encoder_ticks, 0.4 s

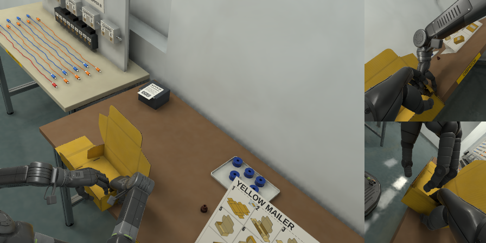R joints 44 29 -51 82 80 -69 -56, 469 -92 19, 1 4 -100, 4 100 4, 7, tips 15 37 123, 21 59 125, 4 59 125, -12 59 122, -27 59 109. L joints 13 7 -52 119 -16 -65 34, 394 -76 97, 37 -22 -90, -83 36 -43, 39, tips 15 -20 124, 21 -74 126, 4 -74 125, -12 -75 122, -28 -77 109. Torso joints 314. Base. Camera -30 -772 1171, 57 49 -66, 72 -68 12
2550,2384,1473,2977,2962,1262,1410,7,15,37,123,21,59,125,4,59,125,-12,59,122,-27,59,109,2200,2131,1456,3401,1867,1305,2436,39,15,-20,124,21,-74,126,4,-74,125,-12,-75,122,-28,-77,109,314,0,0,2048

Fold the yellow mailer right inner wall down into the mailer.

2548,2386,1473,2981,2961,1262,1412,0,15,41,122,21,57,124,4,59,125,-12,59,121,-27,58,109,2198,2130,1455,3405,1865,1302,2436,39,15,-19,124,21,-74,126,4,-74,125,-12,-75,122,-28,-77,109,314,0,0,2048
